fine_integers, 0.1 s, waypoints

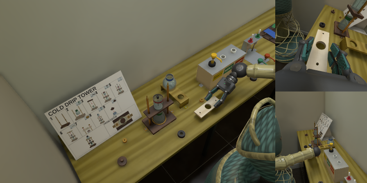R 558 -196 839, -25 82 -51, 96 29 0, 54. Camera -29 366 1885, 62 -14 -77, -35 -93 -10
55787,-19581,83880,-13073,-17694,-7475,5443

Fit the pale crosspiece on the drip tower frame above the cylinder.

56055,-15937,90604,-13072,-17664,-7486,4466
